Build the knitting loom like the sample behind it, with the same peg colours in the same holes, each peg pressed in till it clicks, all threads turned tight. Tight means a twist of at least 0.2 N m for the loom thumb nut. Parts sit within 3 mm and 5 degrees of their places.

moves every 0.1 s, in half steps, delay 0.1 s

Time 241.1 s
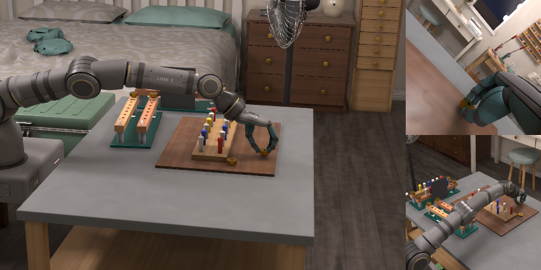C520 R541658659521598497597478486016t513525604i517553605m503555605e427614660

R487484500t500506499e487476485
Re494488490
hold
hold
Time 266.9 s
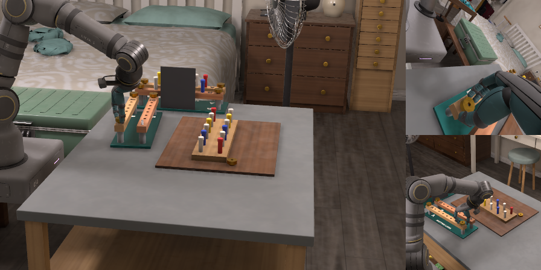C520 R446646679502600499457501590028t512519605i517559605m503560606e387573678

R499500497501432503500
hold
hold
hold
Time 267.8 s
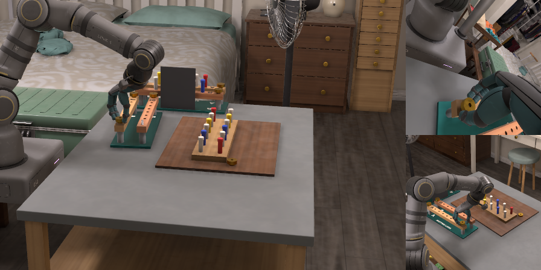C520 R446646679500600500430500572023t513521605i517557605m503556606e395577683

R500498500501632498500t501507498i500496499m500498499
R498498499502642501500t502513496i500492498m500496498
R498500499502644501500t502513496
R500500500504646502500t502511497i499492498m500495498
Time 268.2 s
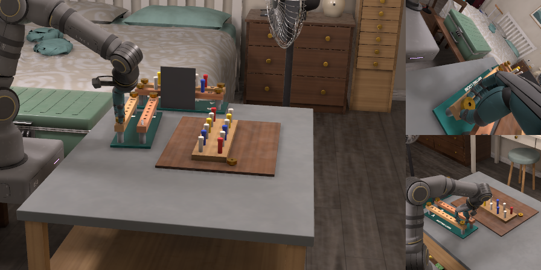C520 R446646680501600499489501599019t512523604i518556605m503555606e382571674

R502500501502646501500t502512497i499491498m501494498
R502498501501646498500t503513496i499490497
R503498499499642497500t503515496i499489497m501493498
R503496499500638496500
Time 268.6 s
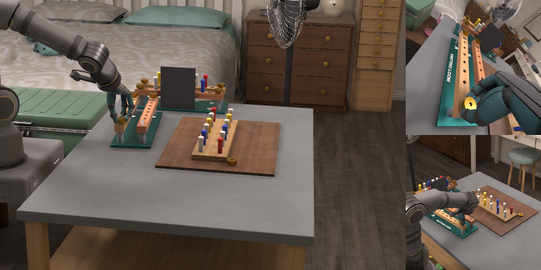C520 R446646680499600500566501575018t512524604i518555605m503555605e359571656

R504498497499632497500
R504498497501630498500m500493497
R504498497500632500500
R502500496501638498500
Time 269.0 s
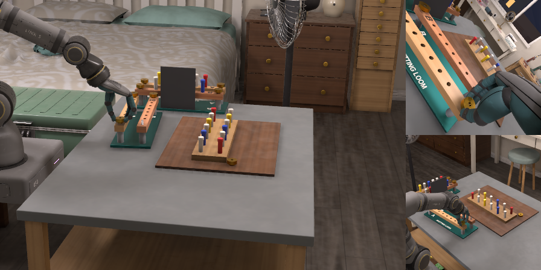C520 R446646680500600500600500509018t513524604i518555606m504555606e347572668

R502500496500642500500
R502500496501646498500
R502498496501636498500e583494545
R502498496501616498500
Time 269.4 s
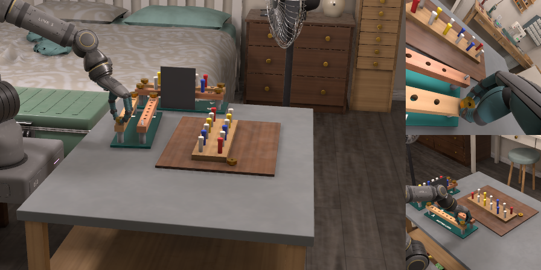C520 R446646680500600500577500436018t514524605i517555606m503554605e351573685

R499500497500596500500t500516494m500495498
R499498497500586500500
R499494497501590498500e567514540
R499494497503602499500
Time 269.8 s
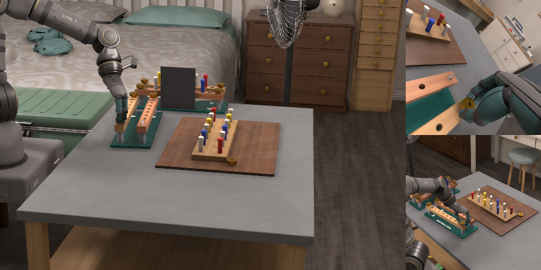C520 R447646680501600500527499404018t514523604i517554605m503553605e365571687

R499498497502608501500
R499500497504608502500
R500500500504594502500
R500500500504562502500
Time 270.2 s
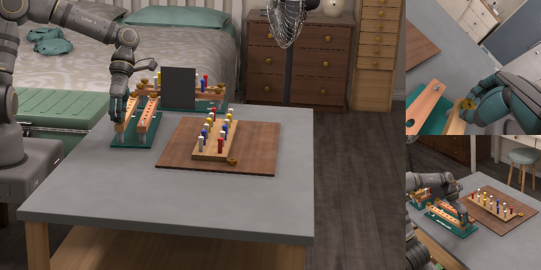C520 R447646679501600499470499405018t513522604i517553605m503553605e376578701

R500498500t501518495i500492497m501497499
hold
hold
hold
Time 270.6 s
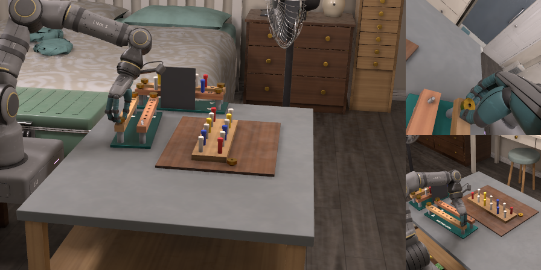C520 R447646680500600500445500416018t512523604i518553605m503554605e382582705

R498500499500486500500t501510497i500495498m500497499
R498500499500466500500t500502500i500499500m500499500e474480481
R499500497500428500500t500499500i500501500m500501500
R499498497501396498500t499499500m500502500
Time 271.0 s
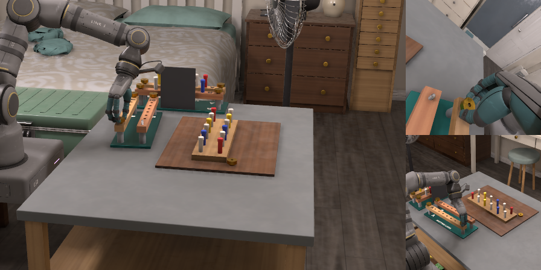C520 R447646680500600500454500411020t513522605i518554605m504554605e381582705

R501498498500382500500t499499500i500502500m500503500
R500502500500382500500t499498499i500503500m500503500e420458414
R502506501499386502500m500503500e413484455
R499506502499378502500t499498499
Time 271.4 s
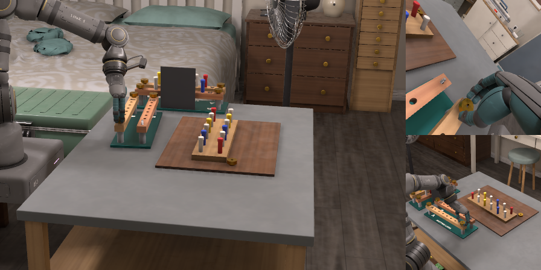C520 R447646679501600500516500401025t513519604i518557605m504557605e368573692

R499500502500368500500
R499496502501360498500t500500501i500501500m500501500
R500496500501358498500
R500496500499362497500i500501500m500501500
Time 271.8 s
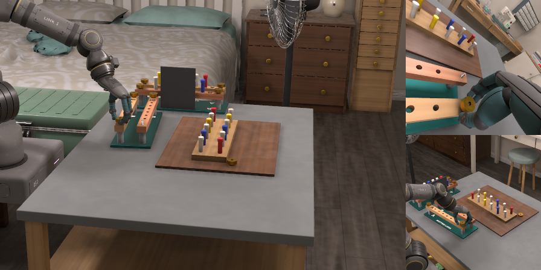C520 R446647680500600501579501439028t512518604i518558605m504559605e352573687

R501498498499366497500
R502498496499370497500
R502500496498372499500i500501500
R502502496498370499500
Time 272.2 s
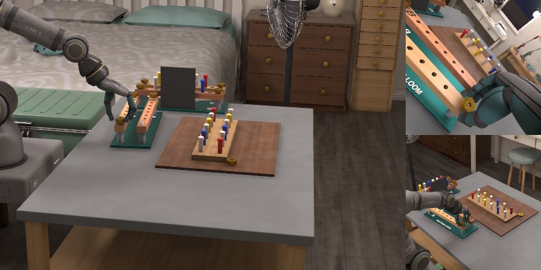C520 R446646680500600501600500510028t512518605i518559605m504559605e347572670

R502504496498364499500
R502502496501358498500
R502502496501354498500
R504498497501354498500
